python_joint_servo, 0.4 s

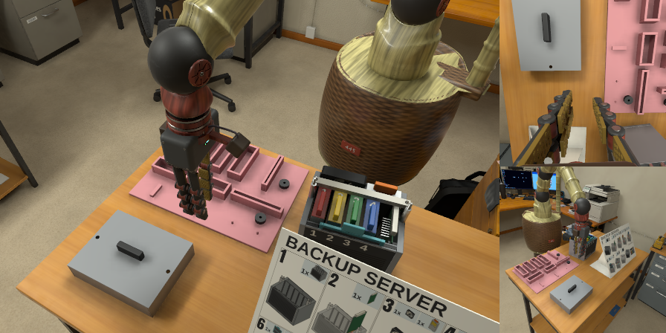R joints 6 31 21 71 1 57 67, 717 -63 208, -1 1 -100, -96 -28 0, 30. Torso joints 251. Camera 991 269 737, -54 -43 -72, -64 77 2
arm.servo_j([0.099, 0.534, 0.374, 1.238, 0.015, 0.996, 1.178])
arm.gripper.move(0.030)
torso.move(0.251)

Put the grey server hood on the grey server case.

arm.servo_j([0.171, 0.790, 0.266, 0.960, 0.006, 1.122, 1.133])
